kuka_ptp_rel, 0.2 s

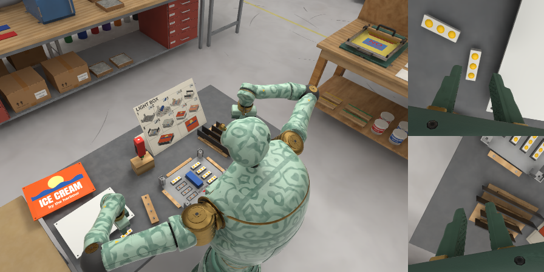R joints 121 76 -104 135 -115 116 -115, 316 -307 314, -1 0 -100, 71 71 0, 25. L joints 84 69 -109 109 98 -77 -25, 386 365 83, -1 1 -100, 100 -2 -1, 36. Torso joints 394. Base. Camera -229 554 1305, 46 -51 -73, -70 -71 5

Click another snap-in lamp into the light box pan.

R: PTP_REL {A1 0.08, A2 0.17, A3 0.03, A4 0.20, A5 -0.01, A6 0.07, A7 0.01}
L: PTP_REL {A1 -1.63, A2 0.19, A3 -0.13, A4 -1.39, A5 -1.40, A6 2.13, A7 -1.82}
